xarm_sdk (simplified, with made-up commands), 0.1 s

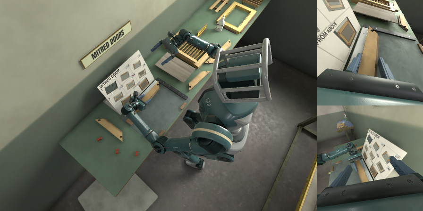R 495 -184 262, 53 76 -38, 83 -54 8, 110. L 500 4 28, -21 -82 -54, -97 25 0, 49. Base. Camera 192 524 1131, 17 -41 -90, -92 -40 1
right.set_servo_cartesian([494.9, -184.3, 262.3, 168.3, -66.9, 67.7])
right.set_gripper_position(850)
left.set_servo_cartesian([499.6, 4.3, 28.0, -179.9, -57.4, -104.4])
left.set_gripper_position(375)
base.move(0.0, 0.0, 0.0)

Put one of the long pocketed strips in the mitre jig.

right.set_servo_cartesian([495.0, -184.5, 262.2, 168.4, -67.0, 67.7])
left.set_servo_cartesian([499.9, 3.3, 28.0, -179.6, -57.4, -104.2])
left.set_gripper_position(459)
base.move(-0.1, 0.0, 0.0)
